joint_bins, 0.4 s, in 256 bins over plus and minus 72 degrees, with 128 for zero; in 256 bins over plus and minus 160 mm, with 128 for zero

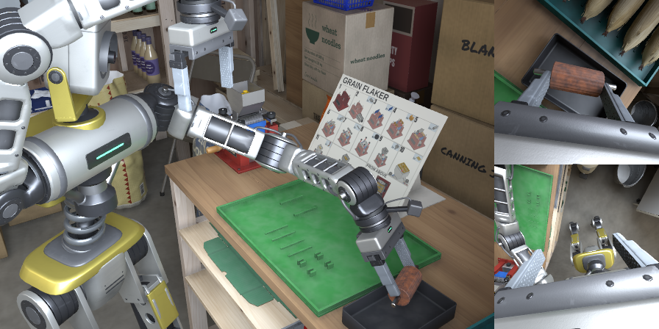R joints 157 -4 -119 60 -19 104 -125, 340 39 506, 0 0 -100, 0 -100 0, 110. L joints 62 26 -52 69 -137 75 29, 656 207 107, 50 -1 -87, -3 -100 0, 78. Torso joints 445. Base. Camera 862 -626 817, -49 73 -48, 84 54 -5

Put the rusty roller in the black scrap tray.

128 128 128 128 128 128 128 255 122 126 126 122 125 117 128 156 128 128 128 128
